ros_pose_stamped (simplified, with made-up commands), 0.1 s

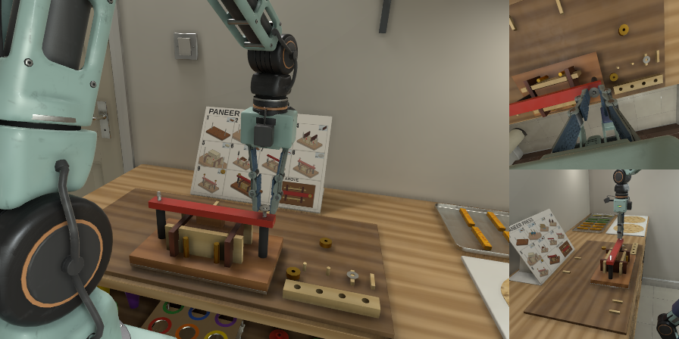R 431 -128 172, 0 0 -100, 0 -100 0, 23. Base. Camera -159 -254 466, 91 23 -35, 26 -97 3
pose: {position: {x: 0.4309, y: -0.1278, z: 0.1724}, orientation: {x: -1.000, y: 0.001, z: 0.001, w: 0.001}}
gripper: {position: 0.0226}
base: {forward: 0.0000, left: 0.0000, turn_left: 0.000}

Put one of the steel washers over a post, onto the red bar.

pose: {position: {x: 0.4309, y: -0.1277, z: 0.1674}, orientation: {x: -1.000, y: 0.001, z: 0.001, w: 0.001}}
gripper: {position: 0.0001}
base: {forward: 0.0000, left: 0.0002, turn_left: 0.000}
